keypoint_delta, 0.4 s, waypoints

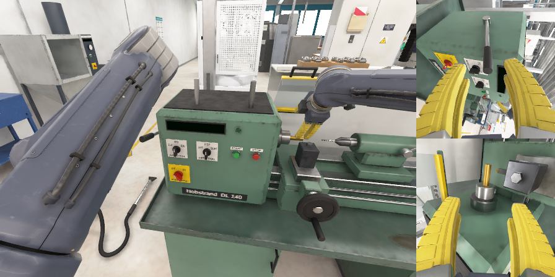R 347 293 638, 10 74 66, -12 67 -73, 80. L -282 325 564, 50 31 81, 5 -94 33, 61. Camera 719, 0 49 87, 100 0 0

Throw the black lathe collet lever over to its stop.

R500500500499503497500497503 L483489475502505498503496500
